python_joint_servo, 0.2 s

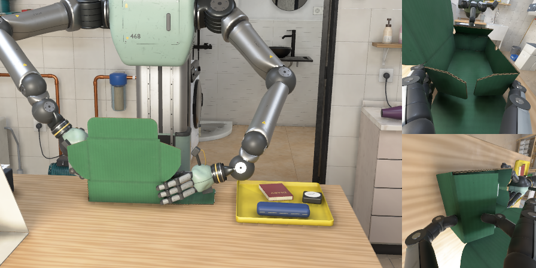R joints 80 47 -114 97 -30 17 50, 503 -106 79, -1 65 -76, -1 76 65, 40, tips 0 -29 129, 23 101 130, 0 28 131, -23 103 129. L joints 41 42 -74 67 -37 49 109, 501 100 37, 0 -96 -27, -100 -1 1, 126, tips 0 86 139, 23 -80 144, 0 -78 145, -23 -76 146. Torso joints 892. Base. Camera 2025 313 595, -97 -7 -25, -7 100 1
right.servo_j([1.396, 0.826, -1.988, 1.694, -0.516, 0.292, 0.865])
right.gripper.move(0.040)
right.move_thumb(0.000, -0.029, 0.129)
right.move_index(0.023, 0.101, 0.130)
right.move_middle(0.000, 0.028, 0.131)
right.move_ring(-0.023, 0.103, 0.129)
left.servo_j([0.711, 0.731, -1.297, 1.175, -0.646, 0.852, 1.908])
left.gripper.move(0.126)
left.move_thumb(0.000, 0.086, 0.139)
left.move_index(0.023, -0.080, 0.144)
left.move_middle(0.000, -0.078, 0.145)
left.move_ring(-0.023, -0.076, 0.146)
torso.move(0.892)
base.move(0.000, 0.000, 0.000)

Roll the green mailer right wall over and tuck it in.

right.servo_j([1.419, 0.772, -2.009, 1.706, -0.589, 0.188, 0.903])
right.gripper.move(0.038)
right.move_thumb(0.000, -0.027, 0.129)
right.move_index(0.023, 0.103, 0.129)
right.move_middle(0.000, 0.029, 0.131)
left.servo_j([0.698, 0.732, -1.283, 1.185, -0.632, 0.836, 1.913])
left.move_thumb(0.000, 0.077, 0.144)
left.move_index(0.023, -0.076, 0.146)
left.move_middle(0.000, -0.077, 0.145)
